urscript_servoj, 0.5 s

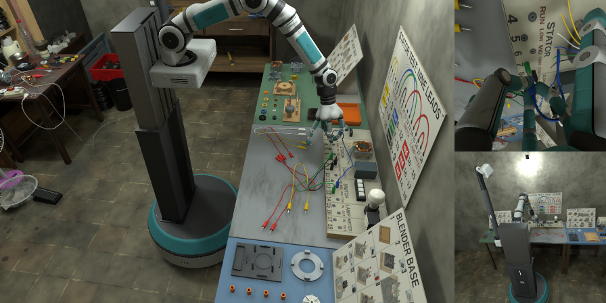R joints 2 59 84 -38 30 87, 704 -101 117, 19 -31 -93, 51 -78 36, 8, tips 0 -9 142, 100 -33 140, 10 10 144, -9 9 144, -91 -30 145. Torso joints 840. Base. Camera 557 -1238 1017, -19 73 -66, 98 20 -7
servoj([0.0400, 1.0316, 1.4744, -0.6619, 0.5167, 1.5213])
rq_move(243)
set_thumb([0.000, -0.009, 0.142])
set_index([0.100, -0.033, 0.140])
set_middle([0.010, 0.010, 0.144])
set_ring([-0.009, 0.009, 0.144])
set_little([-0.091, -0.030, 0.145])
set_torso([0.840])
set_base([0.000, 0.000, 0.0000])

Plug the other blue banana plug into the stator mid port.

servoj([0.0320, 1.1605, 1.3322, -0.6567, 0.5224, 1.5203])
rq_move(255)
set_thumb([0.000, 0.006, 0.131])
set_index([0.101, -0.032, 0.140])
set_middle([-0.002, -0.003, 0.133])
set_ring([0.003, -0.003, 0.133])
set_base([0.000, 0.000, 0.0003])
